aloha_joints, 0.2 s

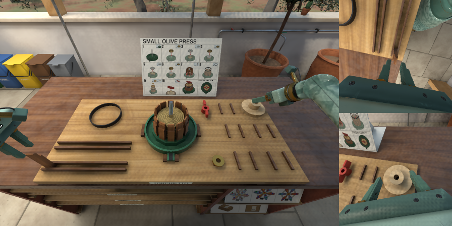R joints 45 50 -28 74 88 -70 -1, 624 -422 115, 60 25 -77, 38 -92 0, 75. L joints 103 91 -101 122 121 -105 -26, 341 430 169, 0 0 -100, -100 0 0, 26. Torso joints 359. Base. Head 0 48. Camera 137 0 554, 67 0 -74, 0 -100 0
[1.799, 1.590, -1.768, 2.133, 2.108, -1.826, -0.457, 0.23, 0.790, 0.870, -0.485, 1.289, 1.542, -1.226, -0.025, 0.68, 0.359, 0.000, 0.000, 0.000, -0.001, 0.837]

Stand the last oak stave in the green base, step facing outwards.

[1.764, 1.582, -1.791, 2.127, 2.048, -1.757, -0.483, 0.23, 0.790, 0.869, -0.485, 1.289, 1.542, -1.226, -0.026, 0.68, 0.359, 0.000, 0.000, 0.000, 0.000, 0.837]
